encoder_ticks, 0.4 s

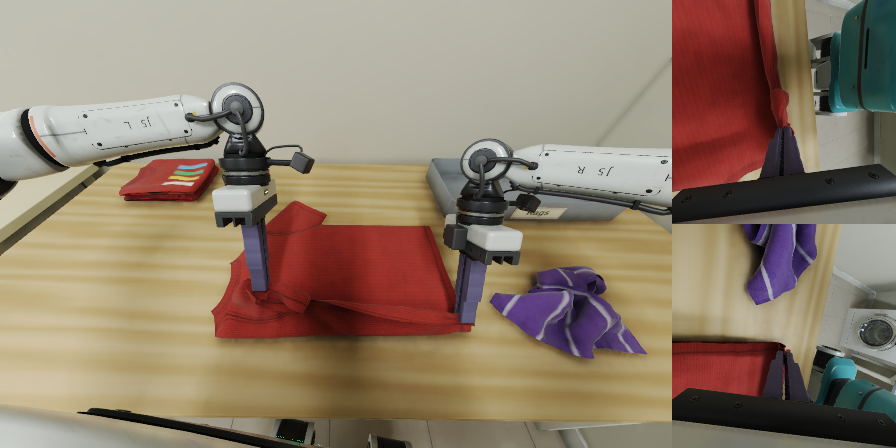R joints 100 34 -111 94 -58 97 -43, 351 -188 50, -53 -8 -84, -83 -12 54, 5. L joints 96 44 -92 105 -59 100 -17, 329 168 105, -45 -7 -89, -88 -13 46, 3. Torso joints 279. Base. Head 9 46. Camera 150 12 449, 69 10 -72, 15 -99 0
3191,2439,788,3116,1387,3151,1556,5,3142,2546,1000,3247,1377,3180,1851,3,279,0,0,2048,2146,2568

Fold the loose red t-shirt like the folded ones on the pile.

3156,2391,783,3009,1418,3208,1508,6,3098,2487,987,3085,1389,3230,1754,0,279,0,0,2048,2146,2568
